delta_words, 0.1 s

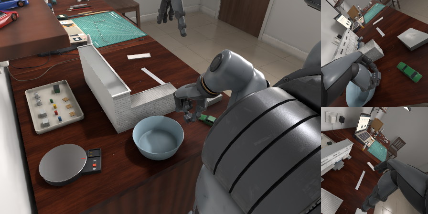R 42 277 706, 0 100 0, -52 0 86, 96, tips 17 -13 122, 29 106 124, 6 107 125, -18 107 121. L 96 467 500, 1 100 -9, 70 -8 -71, 6, tips 15 -32 122, 25 -63 124, 6 -45 64, -13 -42 57. Camera 540, 1 66 75, 100 -2 0

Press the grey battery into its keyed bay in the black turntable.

R right 0 L left 36 up 16 near 17 tipnear 2 cw 4 tipright 8 close 6t505480493i498521492m500500500r500501500
